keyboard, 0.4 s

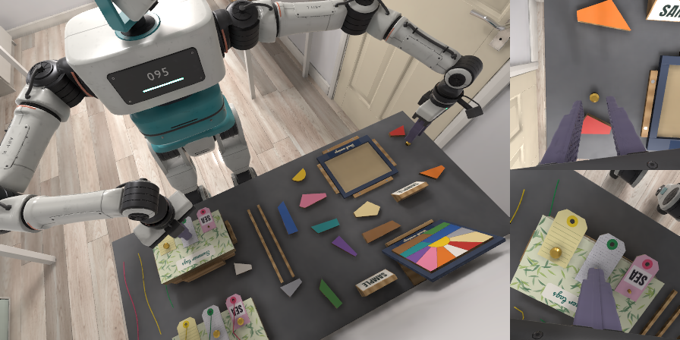R -252 689 176, 1 100 0, 69 0 72, 0. L 467 742 505, 0 100 0, -80 0 -60, 34. Base. Camera 1598, -8 88 47, 100 9 0

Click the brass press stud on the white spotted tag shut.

R> f12
